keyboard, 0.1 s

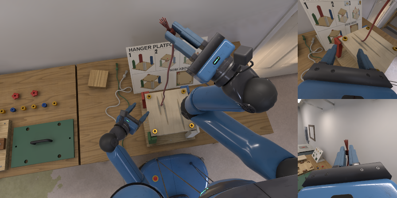R 52 350 277, -79 -17 59, 61 -32 72, 14. L -47 870 252, 51 47 72, 82 0 -57, 64. Base. Camera 1940, -1 94 33, 100 1 0

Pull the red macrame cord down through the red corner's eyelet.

R> x3 L> d14 f2 w3 k1
